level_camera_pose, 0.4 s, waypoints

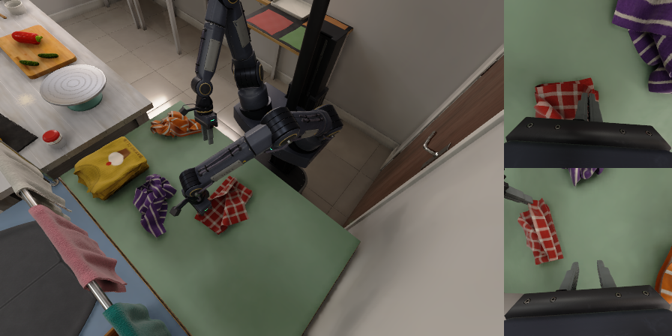R -129 831 634, 7 91 -42, -60 37 71, 34. L -140 889 340, -2 100 -1, -71 -1 71, 2. Base. Camera 1747, 6 86 51, 100 -7 0
R468708409507591458440537571034 L465722335498600499429499571002 B500500500

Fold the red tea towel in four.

L463723336515596477428527564000
